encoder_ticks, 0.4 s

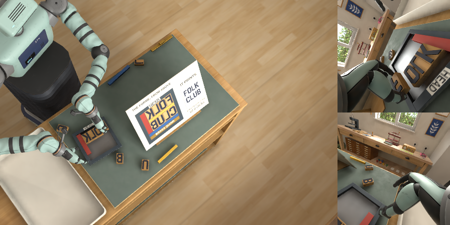R joints 74 84 -65 108 81 -56 98, 578 -282 153, 16 42 -89, 94 -34 0, 42, tips 13 2 105, 13 76 105, 5 36 62. L joints 78 8 -56 76 60 -105 76, 552 -98 70, 11 24 -97, -91 41 0, 32, tips 13 -8 104, 13 -67 105, 5 -38 54. Torso joints 235. Base. Camera 1037 -435 1814, -14 31 -94, 84 54 6
2889,2998,1307,3274,2966,1411,3162,42,13,2,105,13,76,105,5,36,62,2934,2137,1411,2916,2726,851,2916,32,13,-8,104,13,-67,105,5,-38,54,235,0,0,2048

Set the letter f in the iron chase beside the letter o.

2889,2999,1307,3275,2966,1412,3161,41,13,2,105,12,76,105,5,36,62,2927,2126,1399,2899,2706,877,2906,17,14,-20,103,14,-57,104,5,-38,53,235,0,0,2048
